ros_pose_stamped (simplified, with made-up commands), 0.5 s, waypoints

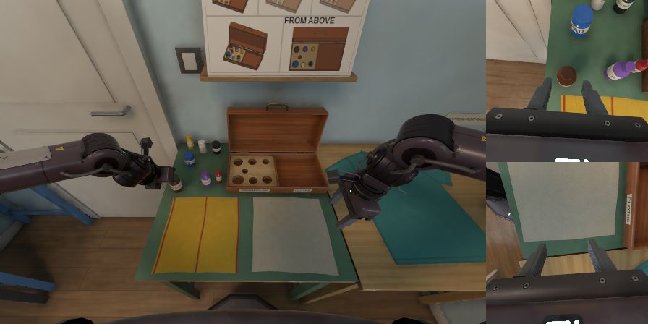R 374 -270 948, 1 14 -99, 100 -5 0, 64. L 523 268 917, 53 0 -85, -1 -100 0, 47. Base. Head 0 48. Camera 134 0 1433, 67 0 -75, 0 -100 0
right_pose: {position: {x: 0.3739, y: -0.2701, z: 0.9483}, orientation: {x: -0.722, y: -0.688, z: -0.051, w: 0.049}}
right_gripper: {position: 0.0636}
left_pose: {position: {x: 0.5230, y: 0.2678, z: 0.9167}, orientation: {x: 0.961, y: -0.005, z: 0.277, w: 0.001}}
left_gripper: {position: 0.0466}
base: {forward: 0.0000, left: 0.0000, turn_left: 0.000}
head: {pan: 0.000, tilt: 0.838}

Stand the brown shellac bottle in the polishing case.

right_pose: {position: {x: 0.3739, y: -0.2699, z: 0.9483}, orientation: {x: -0.722, y: -0.688, z: -0.051, w: 0.049}}
left_pose: {position: {x: 0.5431, y: 0.2662, z: 0.8858}, orientation: {x: 0.961, y: -0.003, z: 0.276, w: 0.000}}
base: {forward: -0.0001, left: -0.0001, turn_left: 0.000}
